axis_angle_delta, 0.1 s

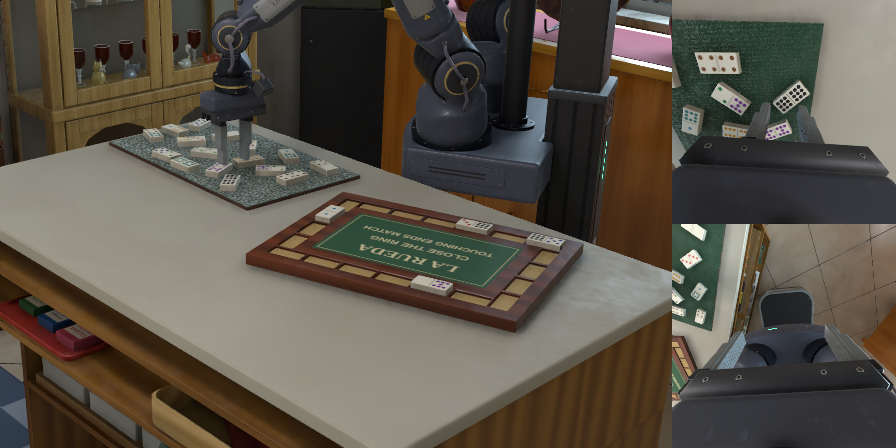R 309 3 316, 0 0 -100, 0 -100 0, 110. L 383 465 65, 0 0 -100, 52 85 0, 37. Base. Camera -447 2178 713, 32 -87 -38, -93 -35 3

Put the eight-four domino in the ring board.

right position: 0.0 0.0 0.0; rotation: 0.99 -0.16 -0.01 0.1
left position: 5.5 -3.7 0.0; rotation: -0.02 -0.08 -1.00 2.7
